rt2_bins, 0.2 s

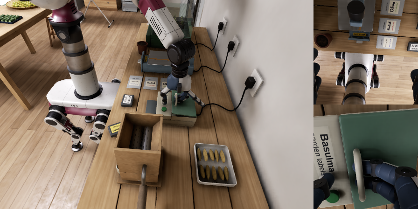R 631 -379 886, 8 0 -100, 100 0 8, 31, tips 0 -55 144, 23 -7 134, 0 -6 134, -23 102 129. L 459 -39 1192, 0 0 -100, 0 -100 0, 126, tips 0 76 145, 23 -74 147, 0 -74 147, -23 -74 147. Camera 554 -898 1391, -2 70 -72, 100 7 4

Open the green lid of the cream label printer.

0 131 128 131 128 126 130 216 128 127 129 128 124 125 128 124 125 128 128 128 128 128 128 128 128 128 0 128 128 128 128 128 128 128 128 128 128 128 128
